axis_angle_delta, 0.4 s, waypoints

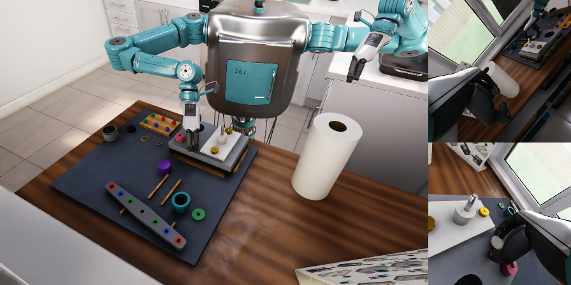R 476 -165 85, 1 0 -100, 99 12 1, 38, tips 15 19 124, 24 72 125, 6 72 125. L 330 298 280, 0 0 -100, -87 50 0, 12, tips 17 -27 106, 18 -66 108, 7 -43 74. Base. Camera 1066 -28 650, -72 -9 -68, -14 99 2

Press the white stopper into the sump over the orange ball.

right rotation: 0.06 -0.95 0.31 0.1; gripper: 3.0; thumb: 0.0 0.8 0.0; index: 0.0 -0.3 0.0; middle: 0.0 -0.3 -0.1
left position: 0.0 0.0 0.0; gripper: 1.3; thumb: 0.0 0.0 0.0; index: 0.1 0.0 0.0; middle: 0.0 0.0 0.0
base: 0.0 0.0 0.0
